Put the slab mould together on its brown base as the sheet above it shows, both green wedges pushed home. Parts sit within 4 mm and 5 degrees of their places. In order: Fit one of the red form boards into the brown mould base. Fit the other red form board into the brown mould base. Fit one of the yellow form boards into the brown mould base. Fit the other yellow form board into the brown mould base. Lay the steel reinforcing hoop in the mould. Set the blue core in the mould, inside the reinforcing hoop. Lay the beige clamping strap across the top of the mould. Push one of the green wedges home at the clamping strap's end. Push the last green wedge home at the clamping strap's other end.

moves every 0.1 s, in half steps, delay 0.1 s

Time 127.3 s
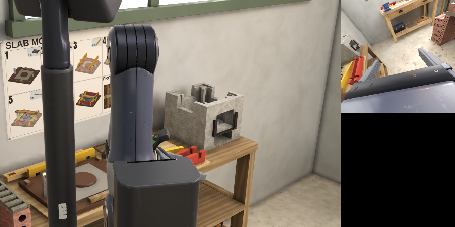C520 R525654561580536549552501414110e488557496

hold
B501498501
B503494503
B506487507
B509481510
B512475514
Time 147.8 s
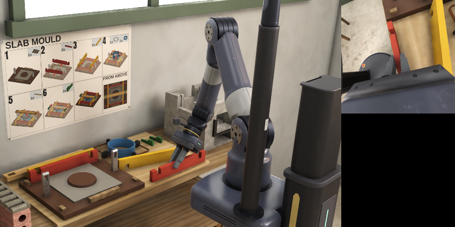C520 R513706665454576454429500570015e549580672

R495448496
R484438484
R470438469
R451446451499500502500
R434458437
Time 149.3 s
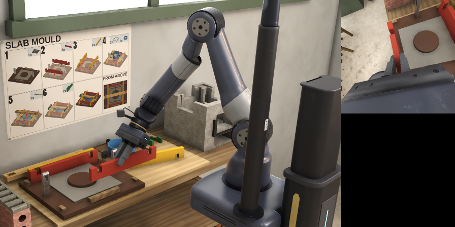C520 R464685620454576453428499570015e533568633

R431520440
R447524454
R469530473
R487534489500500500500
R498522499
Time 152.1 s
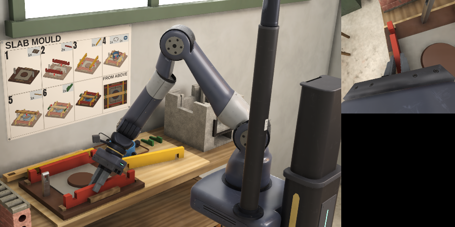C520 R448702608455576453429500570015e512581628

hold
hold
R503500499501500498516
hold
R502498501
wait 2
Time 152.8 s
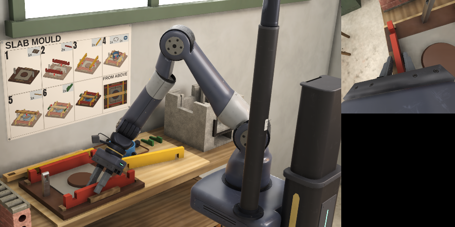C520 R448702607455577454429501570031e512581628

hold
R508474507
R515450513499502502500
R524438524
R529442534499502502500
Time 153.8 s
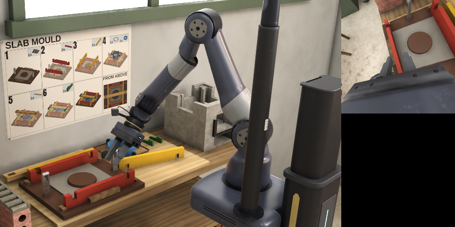C520 R462684628453577457433500574034e532569633

R561500593501508496500
R563504593501508496500
R563504593503508497503
R563504593503508497500
R560504595503508497500
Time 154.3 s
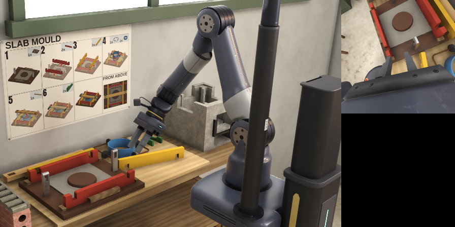C520 R479684653452579462439501579037e541567643

R560508595503510497500
R559512592503510497500
R559520592503510497500
R556526587503508497503
R548530574503506499500
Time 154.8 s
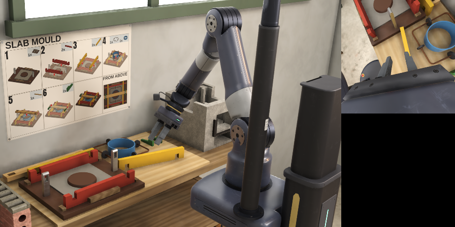C520 R494687677451581468446500584037e549570655

R537530556503506499500
R519530533
R504528514501502498500
R499518502
hold
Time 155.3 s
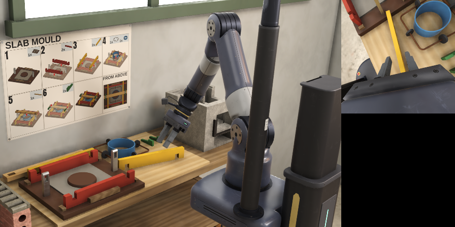C520 R501696690450582471449500586040e550576666

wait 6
R501500498
hold
hold
hold
R497514497
R494530494
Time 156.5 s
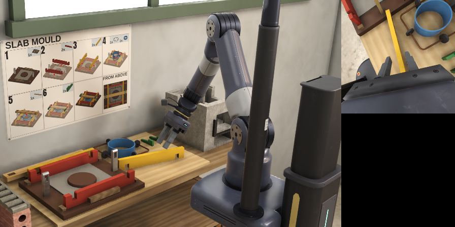C520 R501697689450582471450500586040e550576667

R492538493499498502500
R492536493
R493532496500500500500
R493526496
R497514497
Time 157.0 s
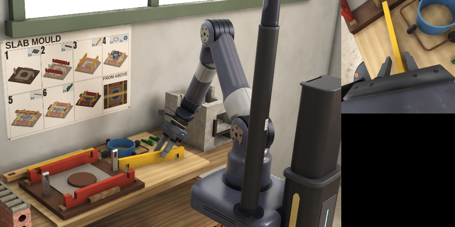C520 R499706688450581470449500586040e546582672

hold
hold
R501498498500500500460
hold
hold
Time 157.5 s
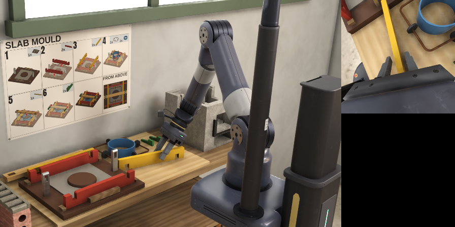C520 R498708688450582470449500586034e545583673

hold
hold
hold
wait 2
R500474500
R499448497500502500500
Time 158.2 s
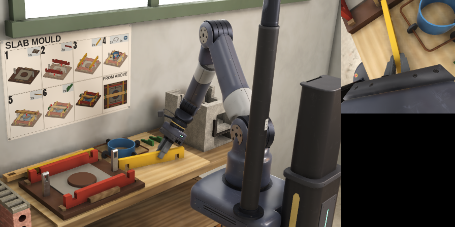C520 R498707688450582470449500586015e545583673

R488430486502508501500
R473426473501516503500
R457428457501524503500
R446434445501530504500
R438442438500534506500
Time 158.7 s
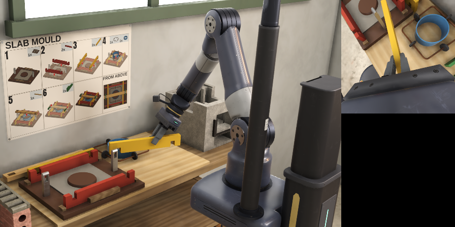C520 R491689681446582479462499593015e548571657

R433448435499534508500
R431460434499534508500
R429472431499534508500
R428484429498534508500
R430492429498532506500
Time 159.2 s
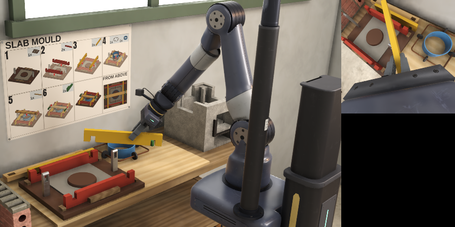C520 R472678662437578499495497600015e548563636

R429496427499532504500
R429496427499532504500
R430496429499532504500
R432496430497532501500
R431496428496534499500
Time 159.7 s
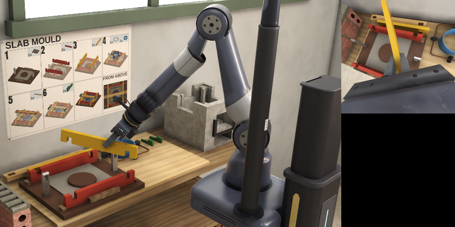C520 R452678642438576518526499597015e539564624

R431498426495534496500
R431504426495532496500
R431510426495532494500
R433516426495532494500
R436520429495530496500
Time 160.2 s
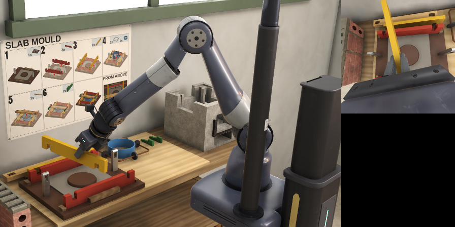C520 R433679622450580533555501584015e524571611

R447522441496526499500
R460524454498520499500
R477528474500512500500
R489530488500506500500
R499518497
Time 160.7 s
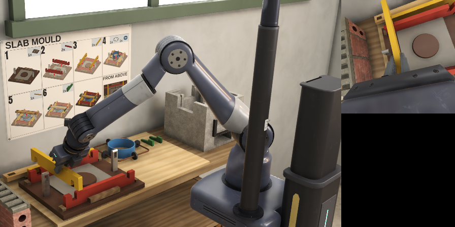C520 R421687609458582540570501571015e510584601

hold
R502496501500500500500
hold
hold
hold
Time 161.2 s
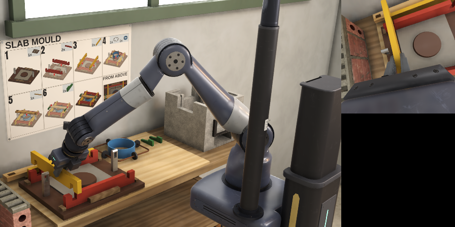C520 R421689609459582540570501571015e509586600

hold
hold
R503498503
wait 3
R499508502
R497518503501500503500
R497524503
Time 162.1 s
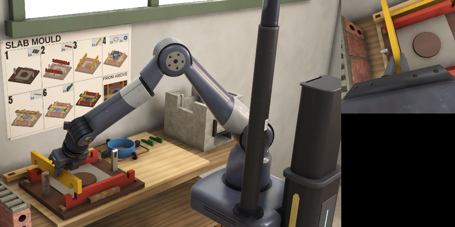C520 R421690609459582540570501571015e508586600

R499526502
R502526501
R502526501
R502528501
R502526501
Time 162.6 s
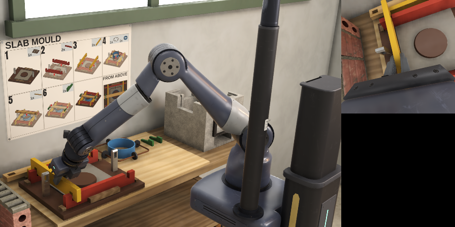C520 R420697609458581540570501571015e505590600

R502524501
R502520501
R502510501
R502502501
hold
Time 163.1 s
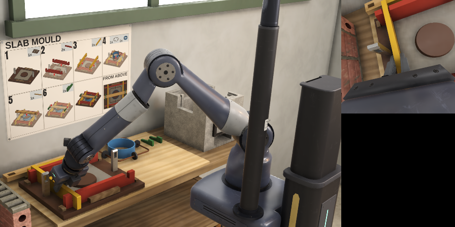C520 R420703609458581540570501571015e502594599

hold
hold
R502500501500500500516
hold
hold
hold
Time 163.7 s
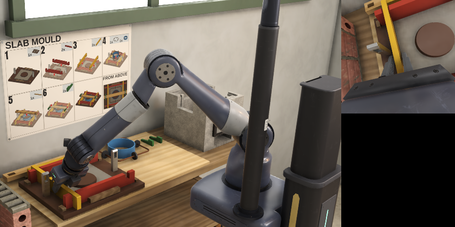C520 R420703609458581541570501571024e502594599

hold
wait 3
R508474496
R513452492
R513438494499496502500
R511436504501488504500
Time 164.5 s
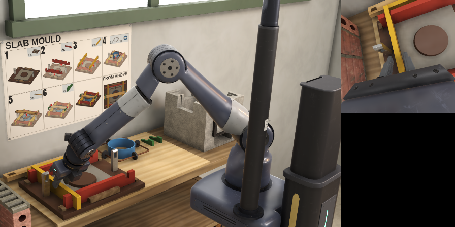C520 R422697608458581540570501571031e505590599

R506436527503476509500
R500440552506464513503
R495446574510454514500
R494452584512448516500
R497466583508448515500
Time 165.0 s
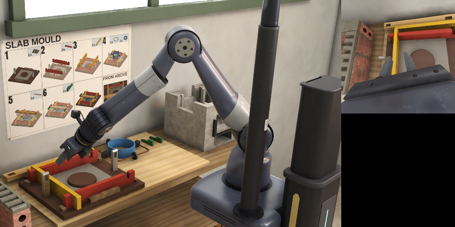C520 R422681621439574528544502590034e516578608

R498482579507450511500
R499492577506454508500
R500496573503456505503
R500496578501452503500
R501498589502446501500
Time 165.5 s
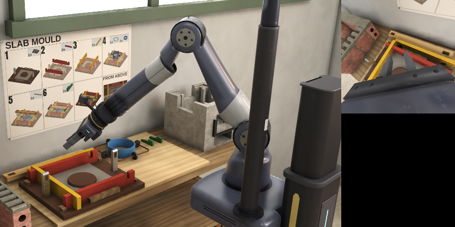C520 R421677642426568501500499600037e520575627

R504508594503442497500
R504516592501442496500
R506532586501442496500
R509544578501444496500
R509548564501454498503
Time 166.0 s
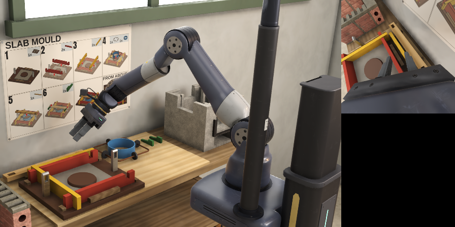C520 R422683667438570465449498586037e516586650

R506546548500464500500
R499538523498478499500
R496532505498488499500
R499516497498494499500
R501504498500498500500
